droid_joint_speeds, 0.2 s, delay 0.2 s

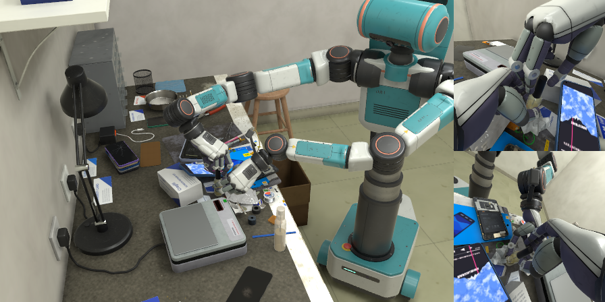R joints 79 57 -55 60 109 -104 -93, 553 -403 102, 1 0 -100, -17 98 0, 32, tips 15 24 122, 23 71 123, 6 72 122, -8 32 78, -18 32 70. L joints 76 -19 -88 62 16 -50 126, 556 -398 45, 9 -76 -64, -99 -12 0, 23, tips 15 -25 122, 24 -63 123, 7 -63 123, -8 -29 65, -17 -31 57. Torso joints 260. Camera 1483 230 909, -70 -45 -55, -51 86 -5

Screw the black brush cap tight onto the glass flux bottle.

[-0.01, 0.01, 0.00, 0.01, 0.00, 0.00, 0.00, 0.74, 0.000, 0.013, 0.000, 0.000, -0.010, 0.000, 0.000, -0.010, 0.000, 0.000, 0.000, 0.000, 0.000, 0.000, 0.000, 0.00, 0.00, 0.00, 0.00, 0.00, 0.00, 0.00, 0.91, 0.000, 0.000, 0.000, 0.000, 0.000, 0.000, 0.000, 0.000, 0.000, 0.000, 0.000, 0.000, 0.000, 0.000, 0.000, 0.000]
